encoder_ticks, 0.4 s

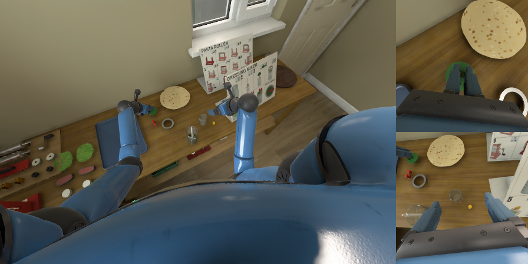R joints 10 3 133 22 -100 155, 510 -210 207, 58 27 -77, 42 -91 0, 94. L joints 4 26 71 25 -66 138, 710 173 59, 53 -35 -77, -55 -83 0, 14. Torso joints 635. Base. Camera 93 -14 782, 45 -10 -89, -22 -98 0
2166,2078,3556,2299,911,3816,94,2094,2344,2855,2337,1301,3621,14,635,0,0,2048

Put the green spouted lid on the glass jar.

2166,2078,3556,2299,912,3816,94,2064,2251,3085,2345,1155,3636,0,635,0,0,2048
